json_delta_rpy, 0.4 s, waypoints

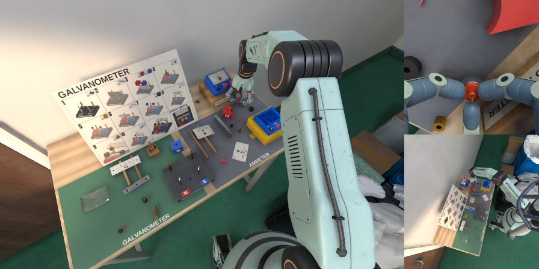R 628 -5 19, -1 0 -100, 80 60 0, 16, tips 0 -16 133, 14 8 132, -14 8 133. Base. Camera 40 205 678, 53 -3 -85, -7 -100 0

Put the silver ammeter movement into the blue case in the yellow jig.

{"arm": {"position": {"x": 0.9, "y": -0.1, "z": 0.0}, "grip": 0.00, "thumb": {"thumb_x": 0.0, "thumb_y": 8.9, "thumb_z": 0.1}, "index": {"index_x": -7.7, "index_y": -4.4, "index_z": 0.8}, "middle": {"middle_x": 7.2, "middle_y": -4.2, "middle_z": 0.1}}, "base": {"forward": 0.1, "left": 0.0, "turn_left": 0.0}}
